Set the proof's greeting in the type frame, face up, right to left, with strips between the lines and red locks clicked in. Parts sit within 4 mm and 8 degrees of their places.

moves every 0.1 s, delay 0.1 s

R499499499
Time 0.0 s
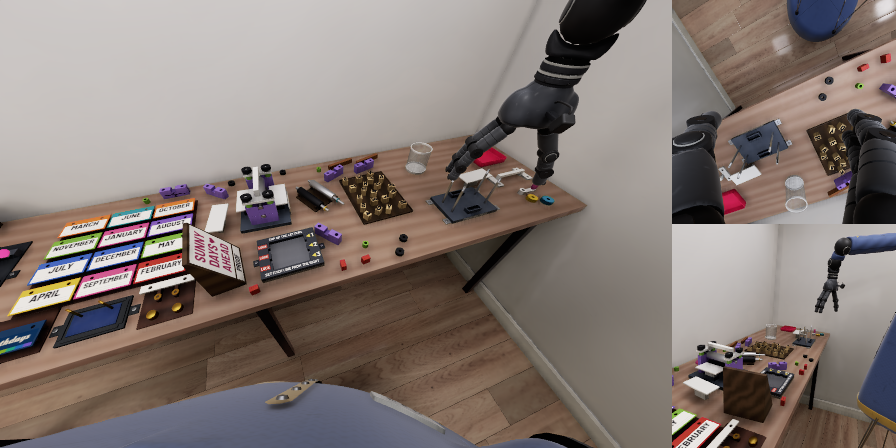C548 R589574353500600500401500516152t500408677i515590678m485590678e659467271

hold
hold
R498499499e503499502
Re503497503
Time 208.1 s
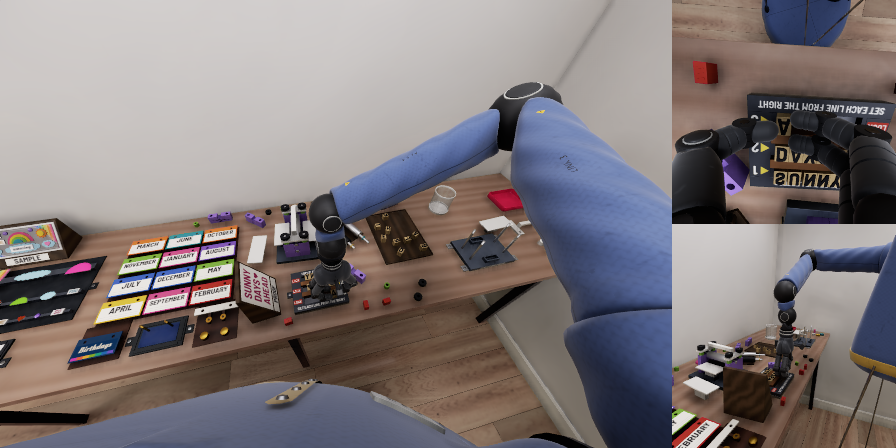C548 R498680331501600496403500477011t500482658i515516660m485516660e590547359

Rt500501499i500499500m500499500
Rt500499500i500501500m500501500
Rt500498500i500502500m500503500
Rt500497500i500503500
Ri500503500
hold
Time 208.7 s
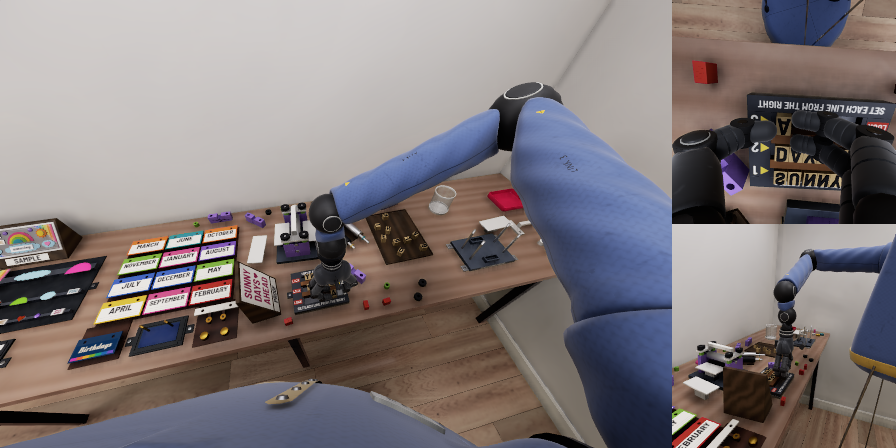C548 R498680331501600496403500477017t500479658i515519660m485519660e590547359

Rm500501500
R499498499
R499491499
R500484501
R509480511500502500500
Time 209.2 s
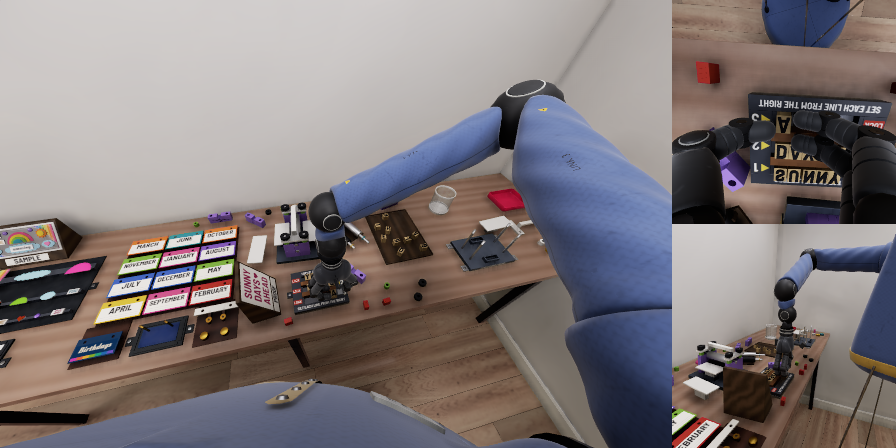C548 R498677331501600496403500477018t500479658i515520660m485520660e591544359

R519480523501504500500
R529486536501506500500e538484487
R536493546500508499500e539489486
R538497550501509499500e541493485
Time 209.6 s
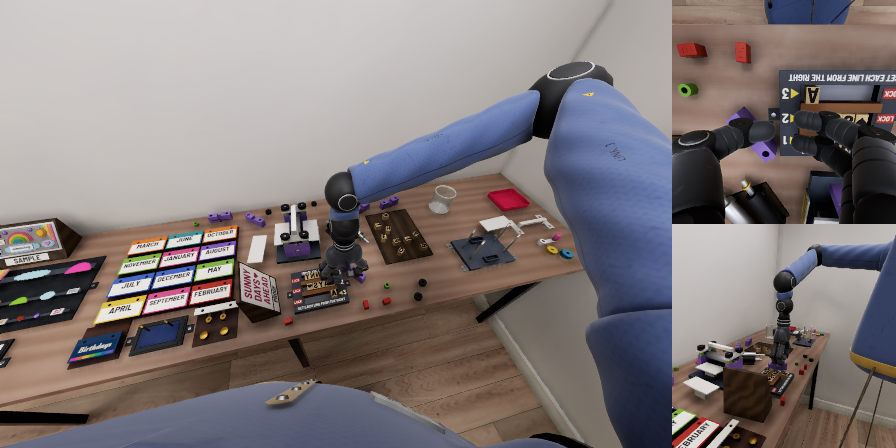C548 R510671347501600497401500486018t500479658i515520660m485520660e606537354

R537498549501508500500e536495485
R538498549501508500500e533497485
R538497548502508500500e528497486
R539498549502508499500
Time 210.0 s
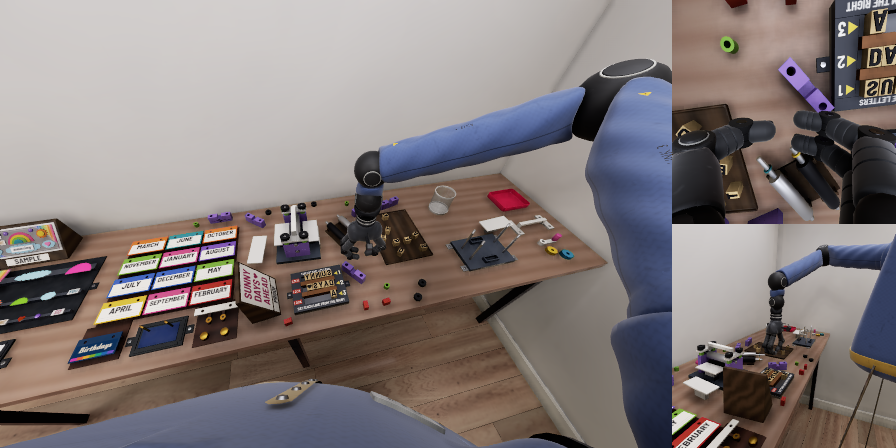C548 R527671369500600498400500499018t500479658i515520660m485520660e620535347

R538498549501508499500
R538500548502508500500e517503491
R538502547502508500500e513502493
R535503544502508499500
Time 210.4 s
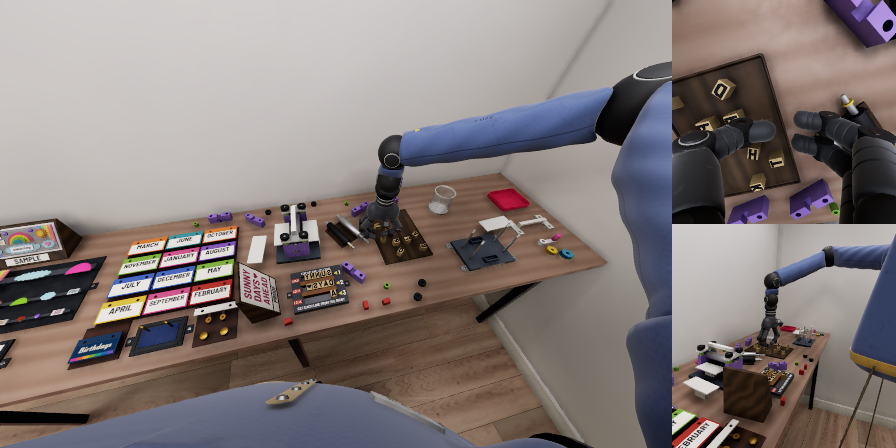C548 R544671392500600499401500511018t500479658i515520660m485520660e627536343

R529505537502507499500
R518508525501504500500
R508509513501502500500
R502505504
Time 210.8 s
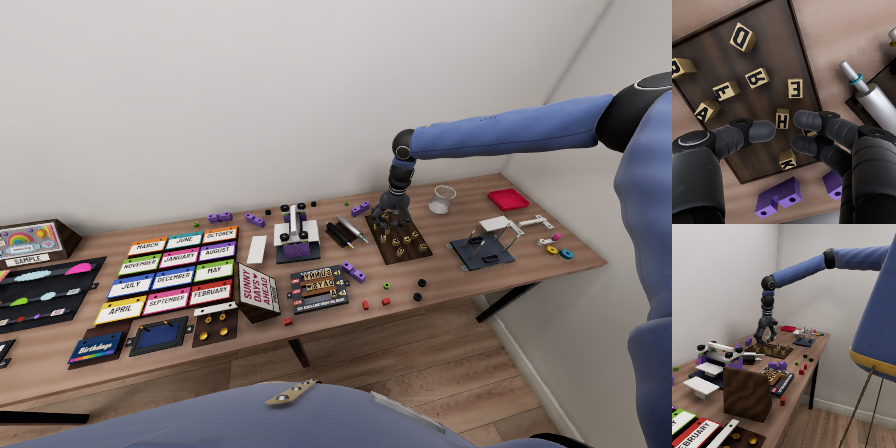C548 R554675404500600499402500518018t500479658i515520660m485520660e629539343

hold
hold
hold
R499503500
